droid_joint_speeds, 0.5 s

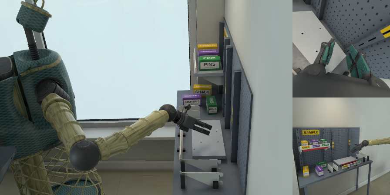R joints 119 91 53 118 43 45 35, 722 -590 935, 80 -13 -59, 6 -95 29, 44. Torso joints 589. Base. Camera -30 -1779 1898, 32 82 -48, 91 -40 -9

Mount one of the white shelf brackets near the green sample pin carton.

[0.05, 0.23, 0.03, 0.01, 0.29, 0.53, 0.51, 0.60, 0.000, 0.000, 0.000, 0.000]
